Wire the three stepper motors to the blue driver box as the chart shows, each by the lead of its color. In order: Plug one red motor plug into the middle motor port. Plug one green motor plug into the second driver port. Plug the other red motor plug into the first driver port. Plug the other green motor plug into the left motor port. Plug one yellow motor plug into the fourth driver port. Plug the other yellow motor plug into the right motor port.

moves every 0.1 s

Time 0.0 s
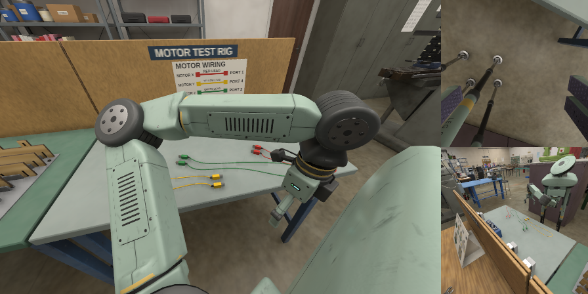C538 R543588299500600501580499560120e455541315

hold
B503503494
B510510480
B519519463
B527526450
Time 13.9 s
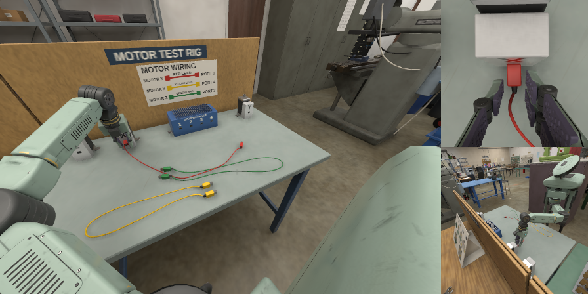C538 R393601384483594530590502543028e408565278

R505490493500500500493
R513480485500498500500
R526478478503490500500e494491479
R538484475506480498500e492495474
R544492476508475495500
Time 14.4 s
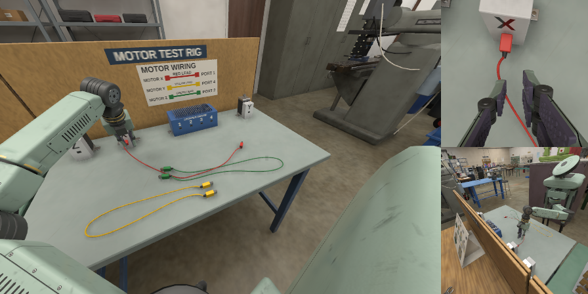C538 R406592374479592532579497561021e406561270

R548499477508474493500
R549504478507473491500
R551506479507472489500
R551506480507473489500
R550507479506473490500
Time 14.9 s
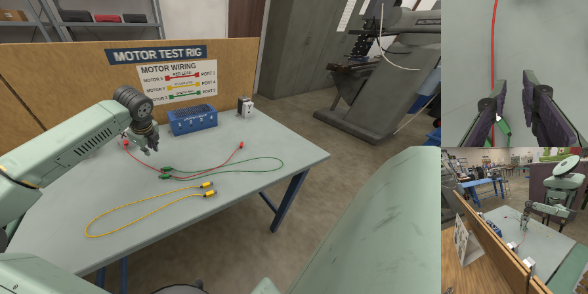C538 R433594362477591535538476589021e404560264

R549509479506472493500
R549511480506472495500
R542513483505475498500e510491522
R534514485504479501500e511492524
R523513490503485502500
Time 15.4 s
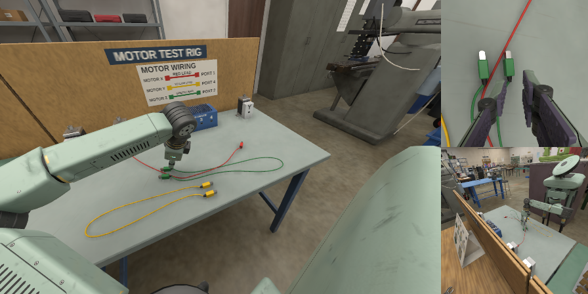C538 R455601352465588532495465593021e408555272

R514510494502490502500
R507506496501494501500
R502502499
hold
hold
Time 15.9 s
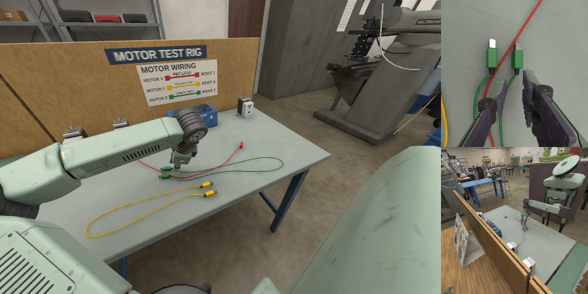C538 R457603351461587530489463592021e411554276

R494503501500503493500
R489506501501506486500
R486507500502507483500
R486506501502506484500
R488506501502503490500
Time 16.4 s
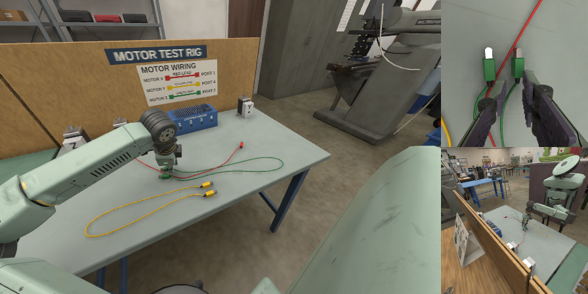C538 R451606352487593535489464592021e403566264

R491507501
R495507501498501500500
R498506501496500500500
R499504503
R499503505499500500500
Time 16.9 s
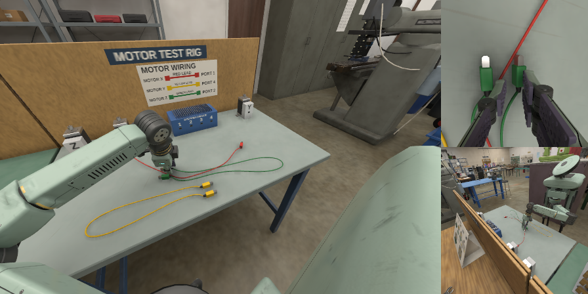C538 R449608353488594533489466593021e402569263

R499503507497500500500
R499504507494500499500
R499505506488500498500
R499505504483500499500
R500505502484499502500
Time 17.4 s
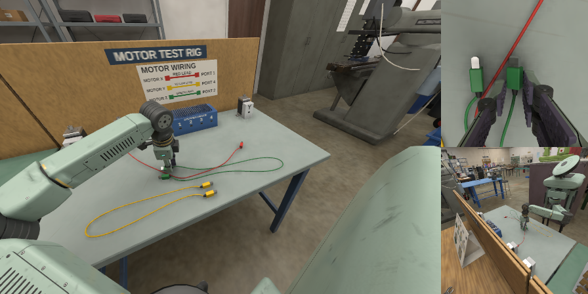C538 R449609356489598514488484598021e406566272

R501502502489499506500e514479523
R502500502491499508500e515472519
R502500501491499509500
R502501501493499512500
R502500501495500514500
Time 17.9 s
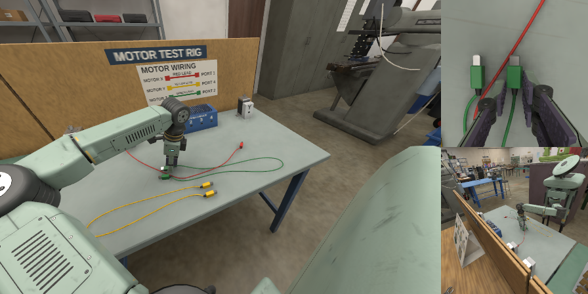C538 R450610357472596498488498599021e414556283

R501499500497500510500
hold
hold
R500501500500500500479
hold
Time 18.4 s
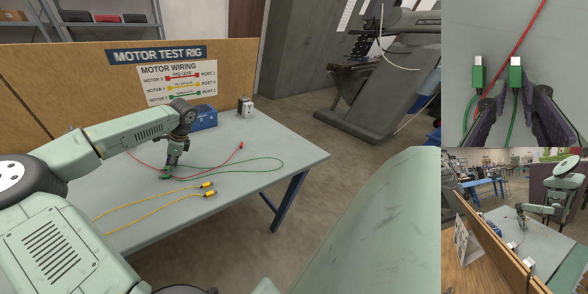C538 R450610357466594497488499599019e416553287

hold
hold
hold
hold
hold
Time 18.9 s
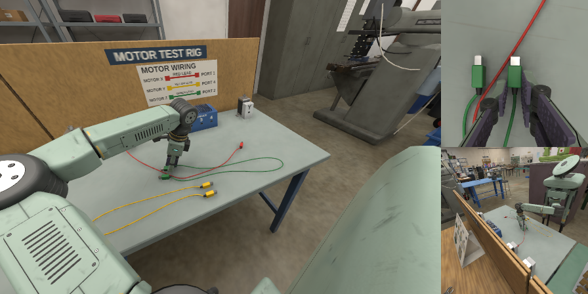C538 R450610357466594497488499599017e416553287

hold
R500500500
R500495500
R500487500
R500473500
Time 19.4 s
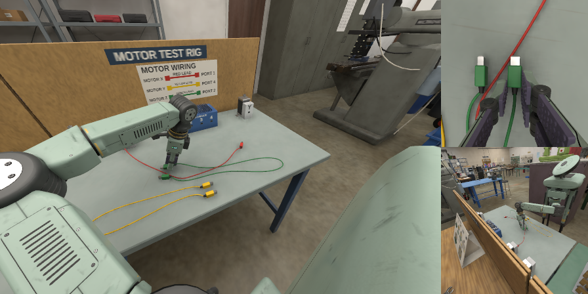C538 R450606357466594497488499599017e417552286

R499465500
R500475500
hold
R500500501
hold
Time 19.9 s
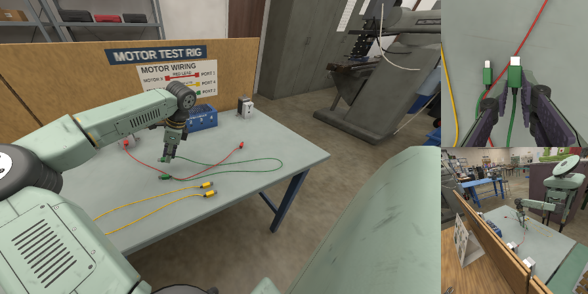C538 R450597357466594497488499599017e418547286

R501499502501501500500
R504494510503507498500
R507488520504515496500
R513486532506522496500
R519488541507527496500
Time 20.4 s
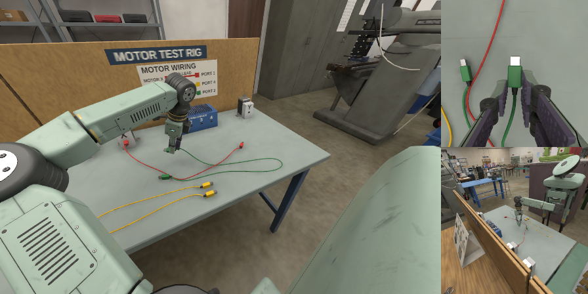C538 R454592368472595511513492599017e419548287

R523491546505529498500
R525494549504530500500
R526497549501530503500
R523500548499529506500
R519505549497528509500
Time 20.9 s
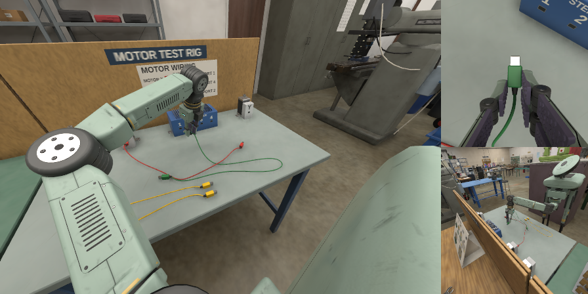C538 R467590394479595525563494577017e430550302

R515509549495528510500
R507513543494524511500
R499515534495520510500
R495513523497515508500
R494510514498510505500
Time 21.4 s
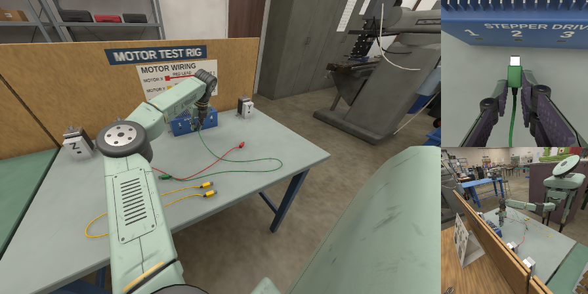C538 R469597412472593524587513548017e447554316

R496506507
R499502502500501501500
hold
hold
R497504504
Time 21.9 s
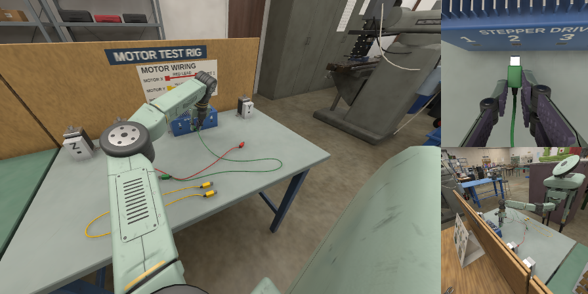C538 R468598413471593525587515546017e448555317

R495507507499500501500
R496506508
R497503507
R498501506
R498501505
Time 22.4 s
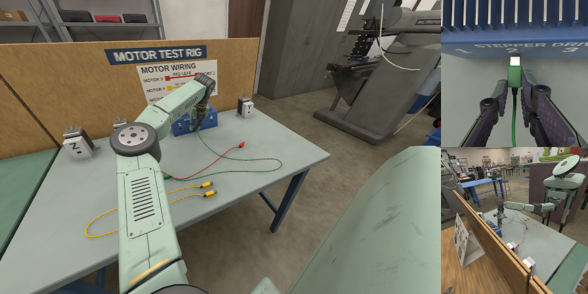C538 R466600417471593524587516546017e451557319

R497501504
R497500504
hold
R499500502501500500500
hold
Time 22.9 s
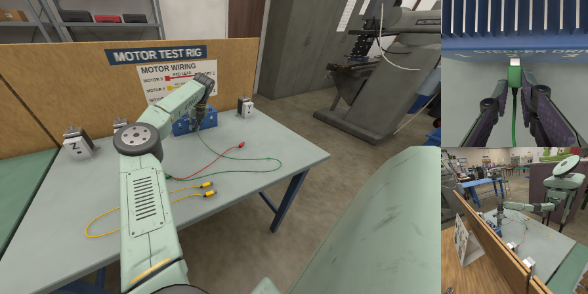C538 R465601418471593524587516546017e452557320

hold
R498501503
R497501505
R497501505
R497501504
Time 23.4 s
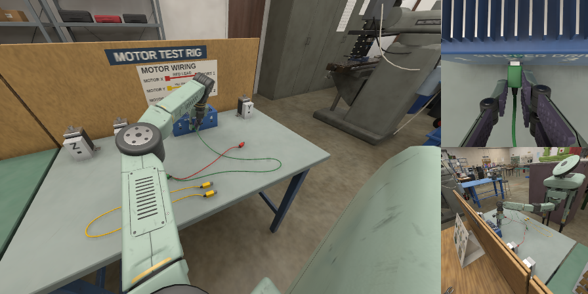C538 R465601419471593524587515546017e453558321

R497501504503501496500
R496501503505502492500
R496501503506503490500
R496501503506502490500
R497502504502500497500
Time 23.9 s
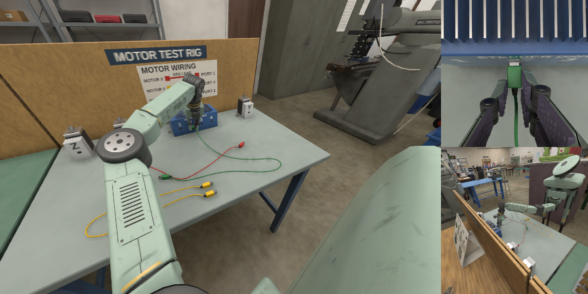C538 R464601419486594531590500543017e444559317

R497502506499499504500
R496502508499499506500
R495503508
R496502506501500501500
hold
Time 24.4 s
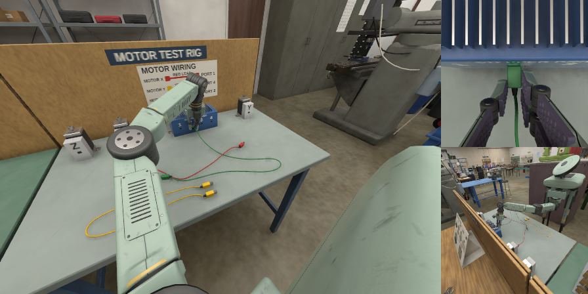C538 R464601421480594528590506544017e449559319

R496501505
R497500504
R498500501
R500500498
hold
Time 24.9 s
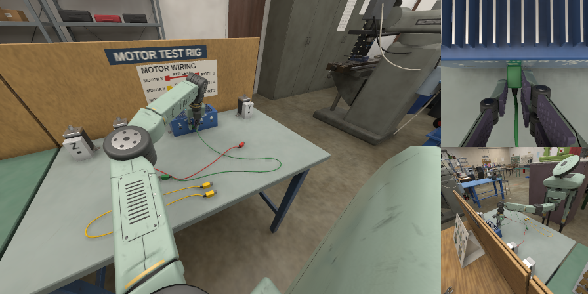C538 R464601420480593529590506544017e447558318

R500499498
hold
hold
R500499498499499500511
hold
hold
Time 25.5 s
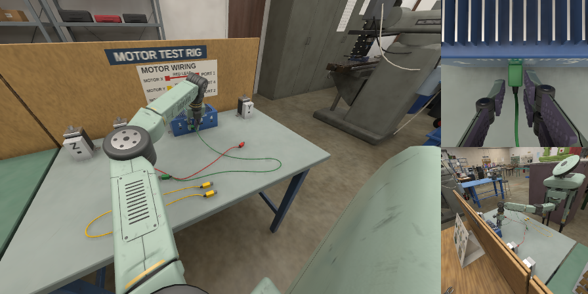C538 R464600420480594528589506545028e447558318

hold
hold
hold
R506490493500500500493
R512481486500501500500
R518480482499507498500
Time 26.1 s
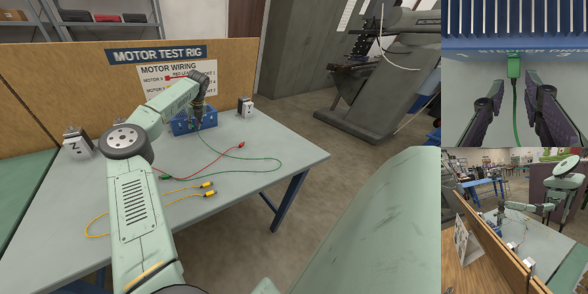C538 R467596417480594529590506544025e446556317

R522487482497512495500
R524493484497516493500
R526497486498518494500
R527500486499518495500
R528502486499518496500e491510496
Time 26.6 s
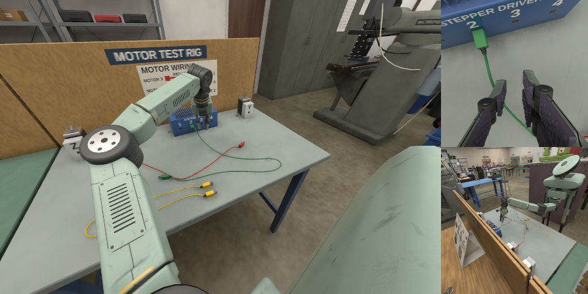C538 R480592408496596529599498517021e440555313

R528504486499519496500
R528505487499518496500
R528505486499519497500
R528505486498519496500
R526506488498518495500
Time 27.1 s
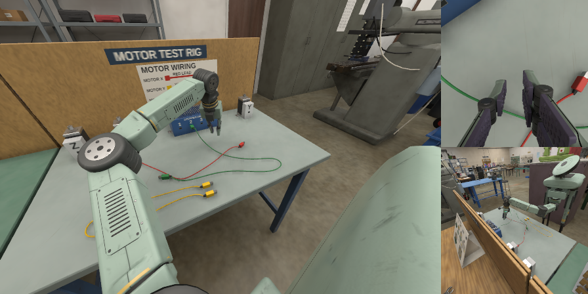C538 R495594400512596526598492482021e438560313

R526507488497517494500
R525507488497517493500
R524508488497516491500
R521509489497515490500
R519509490497515489500
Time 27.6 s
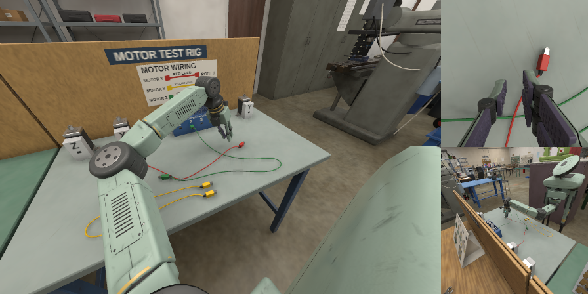C538 R508599394532594515586478454021e438568315

R516509492497513489500
R513509493498510491500
R509507495498507493500
R505504497499505495500
hold
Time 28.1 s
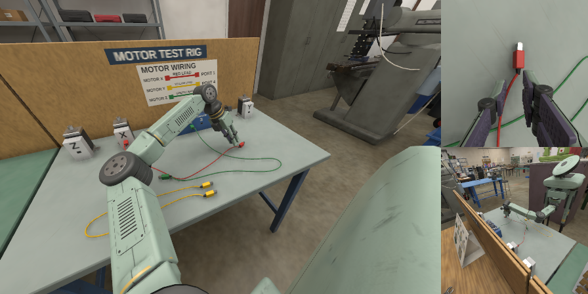C538 R515602391548588504572464440021e438577316

R500501500
hold
hold
R507506506
R515512511499499500500
R514512509
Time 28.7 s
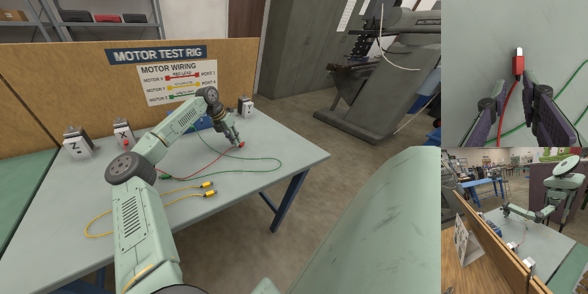C538 R518605393548587504571463441021e441578318

R509509506
R504507503501500500500
R501507501
R501505498
R504503496
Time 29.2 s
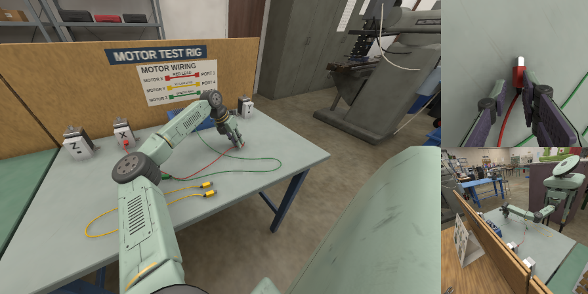C538 R520608394549587504572463441021e443580319

R505503495501500502500
R505504495503500505500
R503504497505500507500
R502504498506500508500
R501504499506500508500
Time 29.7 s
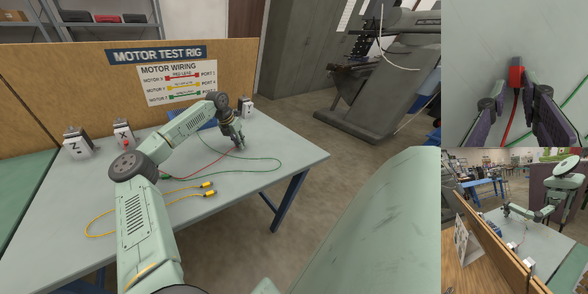C538 R523609392542590511574473438022e442577319

R500505500506500508500
R501502500505500507500
R500501499503500505500
hold
R500501500501500501500
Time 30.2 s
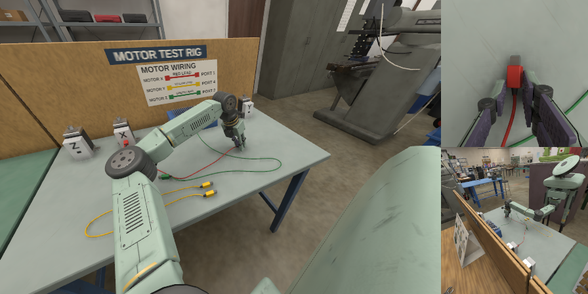C538 R523610392532593517576485437021e442574318

R500501500501500500490
R500500500500500500490
R500500500499500500479
hold
R500501501
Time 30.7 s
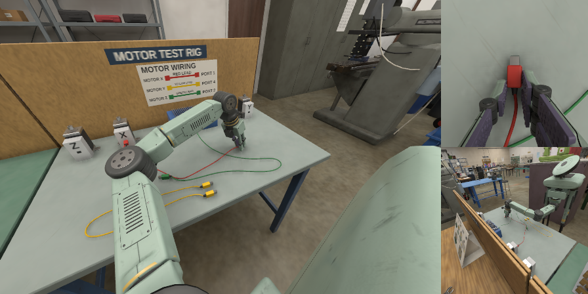C538 R523610392532593517576485437018e442573318

hold
R500500500
R500495500
R500488502
R499478510
